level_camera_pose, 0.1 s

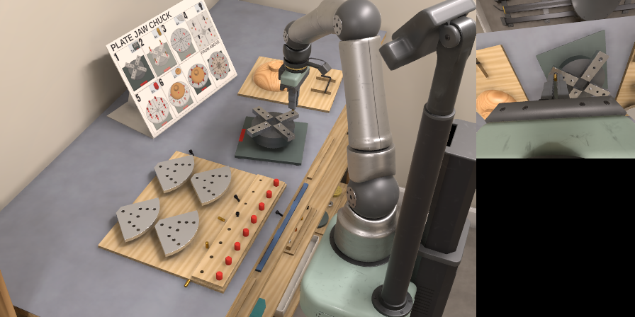R 161 1095 1540, 0 100 0, -42 0 -91, 7. Base. Camera 1205, 0 65 76, 100 0 0
R540774635500600500458500409007 B500500500

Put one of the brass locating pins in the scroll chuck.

R540776635500600500458500409000
